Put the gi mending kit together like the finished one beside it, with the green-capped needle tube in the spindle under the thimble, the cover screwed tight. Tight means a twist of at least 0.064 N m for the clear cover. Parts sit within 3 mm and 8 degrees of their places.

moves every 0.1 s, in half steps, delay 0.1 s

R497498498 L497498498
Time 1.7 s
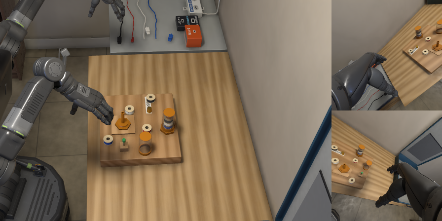C549 R459780487500600500600500491096t515488623i521606624m504606625r487607622l472604602e400762424 L460778606500600500400500510096t515512623i521394624m504394625r487393622l472396602e394775657

hold
Li501500500r500511501l500502501
R498498499 Li502500500m501500500r500542494l502524507
Li502500500m502500500r502563467l506554496
Lr503550448l507560468
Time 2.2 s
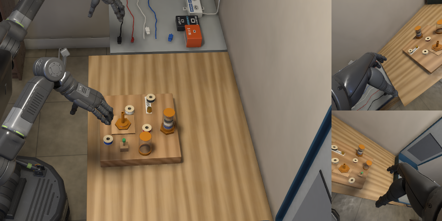C549 R459780487500600500600500491096t515488623i521606624m504606625r487607622l472604602e400762424 L460778606500600500400500510096t515512623i523395624m505394625r487424619l473412608e394775657

Ll505537455
L498496499l501510466
Ll500500486
Li500502501r500499495l500499494
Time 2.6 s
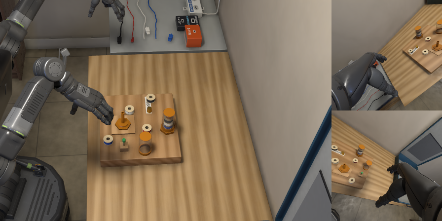C549 R459780487500600500600500491096t515488623i521606624m504606625r487607622l472604602e400762424 L460778606500600500400500510096t515512623i523394624m506394625r490461571l478462564e394775657

R493498486500498500500 L497502486500498500500t500494501i500509501m500506500
R489498466500494500500 L501508467500496500500t500489501i500514501m500512500
R480498436501488498500 L501522441500494500500t500488501i501512500m500512500
R470498408501484498500 L503534416501492498500t500487500i501510500m500512500
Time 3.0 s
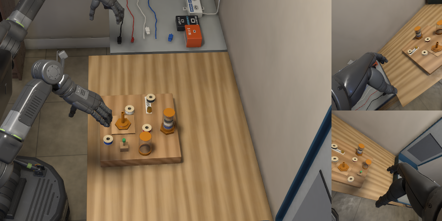C549 R458780484500600500600500493096t515488623i521606624m504606625r487607622l472604602e399763422 L460780602500600500400500508084t515504624i523407626m506403625r490460566l479461560e395775656

R466506396500484500500 L505546402501490498500t500488500i500511500m500512500
R470518405500484500500 L506552398500490500500t500487500i500511500m500512500e540470462
R478528435500486500500 L506556401500490500500t500498500i500499500m501500500
R488530468500490500500 L505556402500490500500t501486499i500505499m500505499r500500498l500500498
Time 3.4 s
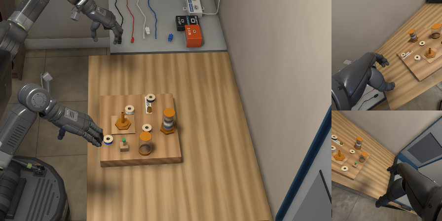C549 R452782466500600500600500503096t515488623i521606624m504606625r487607622l472604602e388773409 L461788585500600500400500502059t515490624i524419626m506416625r490460566l479461560e402770650

R494522491 L506558405498490499500t500499500i500504500m500503500r499500500l501500500
R498510499 L506558405498490499500t500497500m500505500r500500501e556476431
L506556405498490499500t500495500i500503500m500503500r500500501e553474425
L504558404500490500500t501478496i499509498m500509498r500499498l500500498e553478420
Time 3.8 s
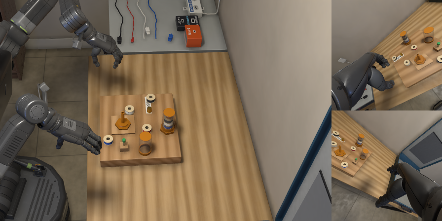C549 R451787461500600500600500508096t515488623i521606624m504606625r487607622l472604602e384778405 L463802562500600500400500494048t515485624i524423626m506420625r490460566l479461560e413765638

L504560404500490500500t500501500i500499500m500502500r500500499l499500500
L506560405500490500500
L507560406498490499500r500500501l500500501
R498498503 L506560408498490499500e545506400
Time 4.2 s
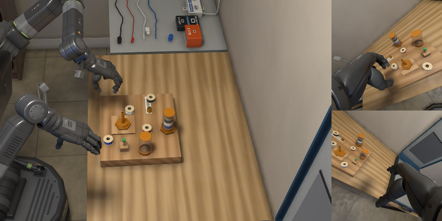C549 R451787461500600500600500508096t515488623i521606624m504606625r487607622l472604602e384778405 L465815542500600501401500486044t515482624i524423625m506423625r490460565l478461560e425762619

R498498503 L505562407498490499500e541512395
L505564410500492500500e535518394
L505564417500492500500
L505558428498490499500
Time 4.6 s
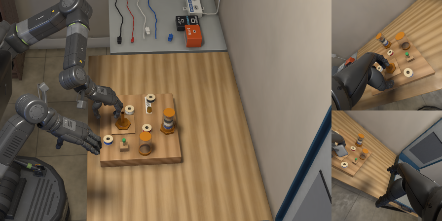C549 R451787461500600500600500508096t515488623i521606624m504606625r487607622l472604602e384778405 L466828523500600501402500480047t515484624i524422625m506423625r490460566l478461560e433764598

L501550448498492499500
L500540471498496499500
L499526490
hold
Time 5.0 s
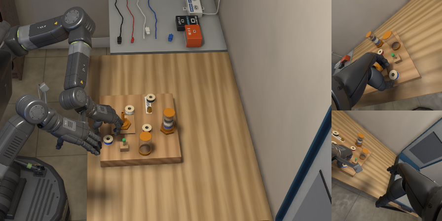C549 R451787461500600500600500508096t515488623i521606624m504606625r487607622l472604602e384778405 L467838513500600501403500475047t515484624i524422625m506423625r490460566l478461560e437770584

hold
hold
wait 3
R497496505 L498496503
L497494505
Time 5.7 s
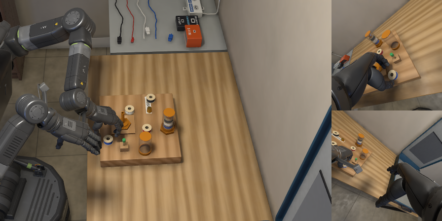C549 R451787461500600500600500508096t515488623i521606624m504606625r487607622l472604602e384778405 L467839513500600500403500475047t515484624i524422625m506423625r490460566l478461560e438771583

hold
hold
hold
L499516502500498500500
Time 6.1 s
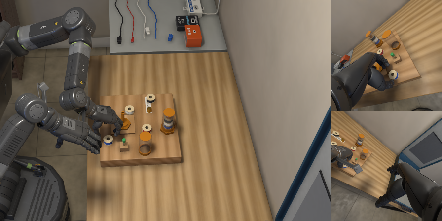C549 R451787462500600500600500508096t515488623i521606624m504606625r487607622l472604602e384777405 L467839513500600500403500475047t515484624i524422625m506423625r490460566l478461560e438770584

L499530502t500499500
L499538502t500494500i500503500m500502500l501500499e506516487
L499532502t500497500l501500500
L498526503t500495500i500505500m500505500
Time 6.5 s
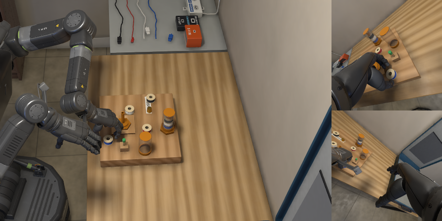C549 R451787462500600500600500508096t515488623i521606624m504606625r487607622l472604602e384777405 L467843513500600500403500474046t515484624i524422626m506423625r490460566l478461560e439773583

L498516503t500496500i500505500m500505500
L499506502i500505500m500505500
L499500502t500496500i500506500m500505500
Lt500496500i500506500m500505500
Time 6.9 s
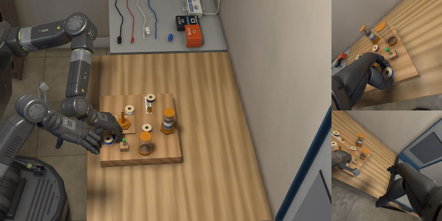C549 R451787462500600500600500508096t515488623i521606624m504606625r487607622l472604602e384777405 L467848513500600500403500475035t515478624i524428626m506428625r490460566l479461560e439775582

Lt499500500i500501500m501500500
Lt500494499i499502499m500501499r500500499l500500499
Lt501488497i499504498m500504498r500500497l500500498
L499494502t502484496i499507498m499506498l500500497
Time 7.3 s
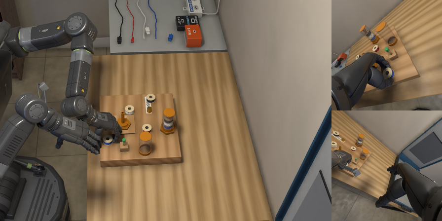C549 R451787462500600500600500508096t515488623i521606624m504606625r487607622l472604602e384777405 L467848513500600500403500475032t515477625i524431626m507430625r490460566l479461559e439775582

L501480506498504499500t501486496r500500497
L505460511498510499500i499508499m500507498r500500497l501499497
L514436526500516500500t501487497r500500497
L523420544500518500500m500508498r500500497l501499498e482464563
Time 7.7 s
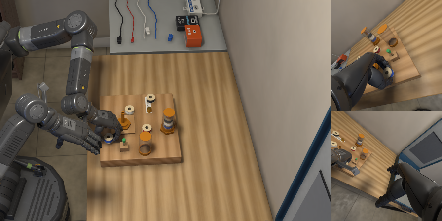C549 R451787461500600500600500508096t515488623i521606624m504606625r487607622l472604602e384777405 L467845514500600500403500478029t515475624i524432625m506431625r490460562l479461556e439773585

L532414560500518500500r500499497l500500498
L539418567498520499500
L541438568500520500500i499506498m500507498r500499498l500500498
L535460562500518500500
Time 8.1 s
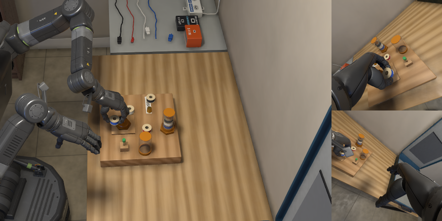C549 R451787462500600500600500508096t515488623i521606624m504606625r487607622l472604602e384777405 L474828524500600500400500491029t515475624i524433626m506431625r490459558l479460553e435767600

L523488542500512500500
L510510521500506500500r499499499l500499499
L500514507
L498506503
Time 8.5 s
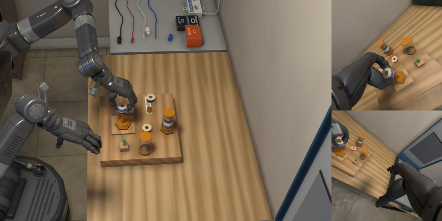C549 R451787462500600500600500508096t515488623i521606624m504606625r487607622l472604602e384778405 L479825533500600500400500500029t515475624i523433625m506431625r490459557l479460552e433769610

Lr500499499l500499499
L499498502
L499500502501502498500
L498508499502502497500e500496493
L498518496505500496500
